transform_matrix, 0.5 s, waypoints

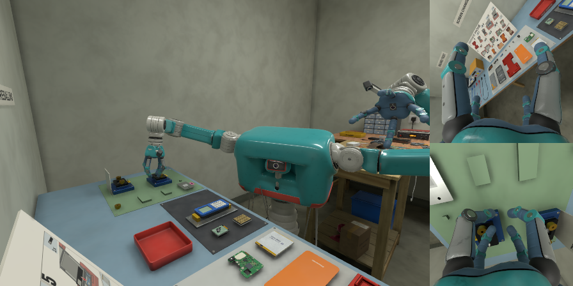R 484 -408 66, 13 -4 -99, 30 -95 8, 33, tips 0 -23 123, 23 0 123, 0 23 123, -23 0 123. L 334 353 310, 89 -23 -38, -29 -95 -9, 126, tips 0 73 123, 73 0 123, 0 -73 123, -73 0 123. Base. Camera 1026 318 370, -79 -58 -20, -59 81 -2
right matrix: 0.944 0.301 0.131 0.484 0.309 -0.950 -0.042 -0.408 0.112 0.080 -0.990 0.066; gripper: 0.033; thumb: 0.000 -0.023 0.123; index: 0.023 0.000 0.123; middle: 0.000 0.023 0.123; ring: -0.023 0.000 0.123
left matrix: 0.343 -0.286 0.895 0.334 -0.189 -0.954 -0.233 0.353 0.920 -0.089 -0.381 0.310; gripper: 0.126; thumb: 0.000 0.073 0.123; index: 0.073 0.000 0.123; middle: 0.000 -0.073 0.123; ring: -0.073 0.000 0.123
base: 0.000 0.000 0.000

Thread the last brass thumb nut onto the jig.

right matrix: 0.186 0.947 0.264 0.553 0.982 -0.173 -0.073 -0.391 -0.023 0.273 -0.962 0.057; index: 0.022 0.000 0.123
base: 0.000 0.000 -0.001
